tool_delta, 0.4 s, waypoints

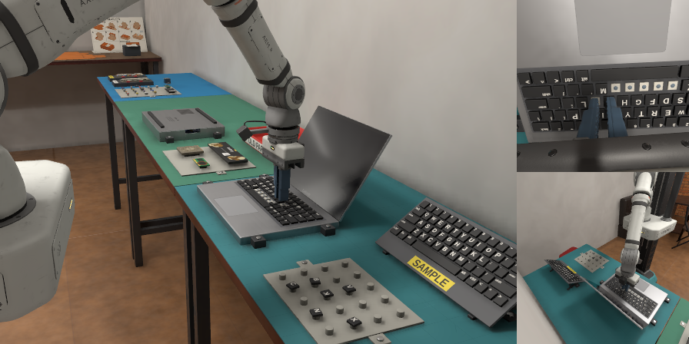R 54 414 1073, 0 100 -1, -41 1 91, 10. Base. Camera 1256, 0 32 95, 100 -1 0

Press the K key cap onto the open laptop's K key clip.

R527400485500500451518 B500500500
